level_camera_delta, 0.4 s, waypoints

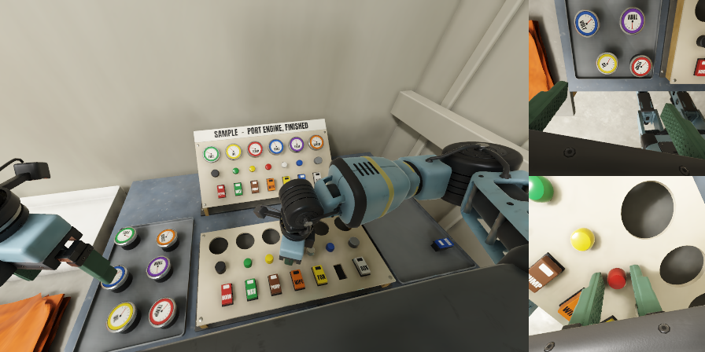R 66 500 233, 0 100 0, 23 0 97, 31. L -295 311 115, 1 100 -1, 100 -1 -4, 110. Base. Head -11 44. Camera 1431, 0 69 72, 100 0 0

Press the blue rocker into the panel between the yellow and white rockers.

R507476501500500500500 L500500500 B500500500 E500500
